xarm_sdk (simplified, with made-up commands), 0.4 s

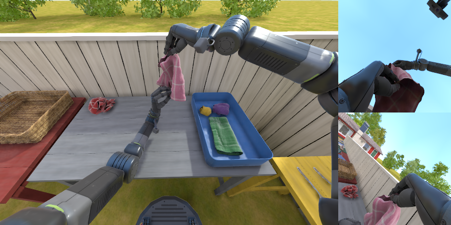R 572 3 1236, 43 51 -75, 48 57 67, 0, tips 14 43 124, 21 50 125, 4 50 126, -12 47 122, -27 49 110. L 543 -5 1064, 17 -81 55, 12 -54 -83, 0, tips 15 -39 125, 21 -53 126, 4 -52 126, -12 -53 122, -28 -53 110. Base. Head 0 43. Camera 97 -1 1383, 70 0 -71, 0 -100 0
right.set_servo_cartesian([572.0, 3.1, 1236.2, 138.2, 0.1, 140.1])
right.set_gripper_position(0)
right.move_thumb(14.3, 43.0, 124.1)
right.move_index(21.1, 49.8, 125.4)
right.move_middle(3.6, 49.6, 125.6)
right.move_ring(-12.4, 47.1, 121.6)
right.move_little(-27.2, 49.2, 109.6)
left.set_servo_cartesian([542.7, -4.8, 1063.9, -56.3, 0.2, -167.9])
left.set_gripper_position(0)
left.move_thumb(15.4, -38.6, 124.8)
left.move_index(20.8, -53.0, 126.1)
left.move_middle(3.6, -52.0, 125.8)
left.move_ring(-12.5, -53.2, 121.9)
left.move_little(-28.0, -53.3, 109.6)
base.move(0.0, 0.0, 0.0)
head.move(0.0, 43.0)

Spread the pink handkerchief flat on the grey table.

right.move_thumb(20.3, 77.1, 104.8)
right.move_index(18.8, 28.7, 114.8)
right.move_middle(4.9, 38.6, 119.4)
right.move_ring(-12.5, 47.4, 121.6)
right.move_little(-27.1, 49.6, 109.6)
left.set_servo_cartesian([543.0, -6.2, 1063.2, -56.4, 0.2, -167.9])
left.move_thumb(15.3, -44.7, 124.6)
left.move_index(21.2, -48.3, 125.2)
left.move_middle(4.5, -47.0, 125.3)
left.move_ring(-12.5, -47.2, 121.9)
left.move_little(-27.1, -49.2, 109.5)
base.move(0.0, -0.1, 0.0)
